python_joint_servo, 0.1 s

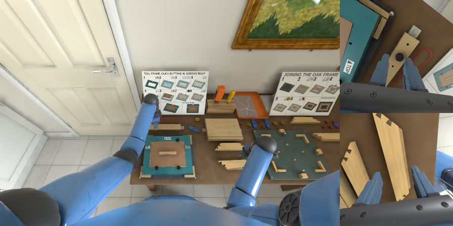R joints 35 -5 109 0 -104 -127, 345 -400 56, 0 0 -100, -100 -3 0, 60. L joints -14 26 68 0 -95 -56, 577 94 60, -1 0 -100, 94 34 -1, 31. Torso joints 711. Base. Head 0 55. Camera 103 0 856, 57 0 -82, 0 -100 0
right.servo_j([0.607, -0.089, 1.900, -0.005, -1.809, -2.212])
right.gripper.move(0.060)
left.servo_j([-0.238, 0.460, 1.187, 0.006, -1.658, -0.983])
left.gripper.move(0.031)
torso.move(0.711)
base.move(0.000, 0.000, 0.000)
head.move(-0.001, 0.959)

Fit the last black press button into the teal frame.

right.servo_j([0.608, -0.090, 1.901, -0.004, -1.809, -2.212])
left.servo_j([-0.234, 0.493, 1.076, 0.004, -1.573, -0.987])
head.move(-0.004, 0.960)
